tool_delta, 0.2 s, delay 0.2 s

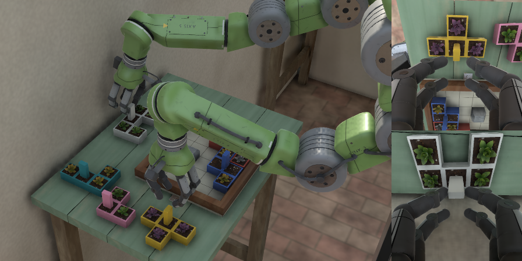R -166 934 1199, -21 97 10, -46 0 -89, 22, tips 19 -19 147, 18 19 147, -18 19 147, -18 -19 146. L -27 901 839, 0 100 0, -86 0 51, 25, tips 18 21 147, 18 -21 147, -18 -21 147, -18 21 147. Base. Camera 1005, 2 65 76, 100 -3 0

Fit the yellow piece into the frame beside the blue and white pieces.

R502500504500500500499t500498500i500499500m500492500r500508500 L500500500500500500501i500500500m500500500r500500500 B500500500
